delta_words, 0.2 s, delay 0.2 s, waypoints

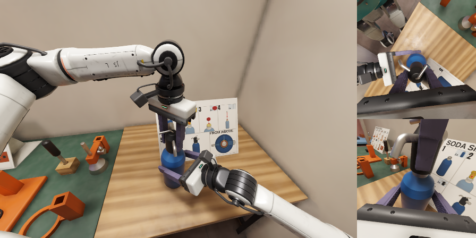R -29 415 283, -69 44 58, 65 1 76, 92. L -21 304 274, -1 100 0, -80 0 60, 50. Base. Camera 542, 0 60 80, 100 0 0

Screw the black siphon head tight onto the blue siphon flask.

R left 1 down 2 tipnear 1 ccw 2 tipright 1 close 9 L away 1 cw 6 close 11 B500500500
